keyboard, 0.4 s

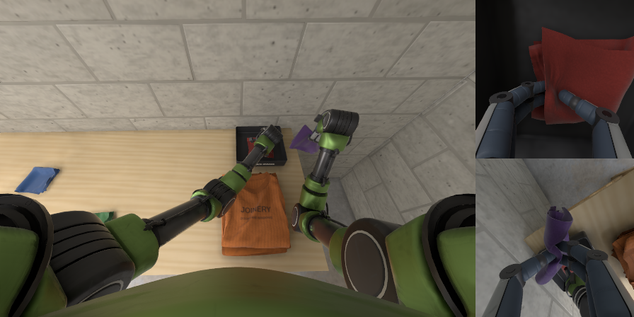R 338 549 462, 0 97 26, -45 23 -86, 0, tips 0 -5 141, 12 7 144, -12 7 144. L 142 751 516, 0 100 1, -2 -1 100, 16, tips 0 15 141, 12 -19 144, -12 -19 144. Base. Head 0 58. Camera 771, 0 85 53, 100 0 0

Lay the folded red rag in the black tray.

L> s4 z19 thumb 0 15 5 index 0 -11 4 middle 0 -11 4
